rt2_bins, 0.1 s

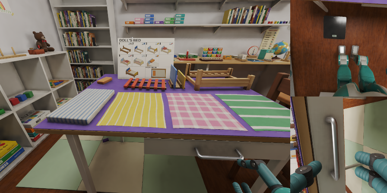R 404 -240 739, 90 1 -44, -44 0 -90, 45, tips 0 -32 145, 12 30 147, -12 30 147. L 350 152 1153, 0 0 -100, 0 -100 0, 126, tips 0 75 145, 12 -74 147, -12 -74 147. Base. Head 3 26. Camera 200 5 1064, 90 5 -43, 5 -100 0

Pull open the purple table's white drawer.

0 128 128 126 128 123 128 164 128 128 128 128 128 128 128 128 128 128 128 128 128 128 128 0 128 128 128 128 128 128 128 128 128 128 128 128 128 128
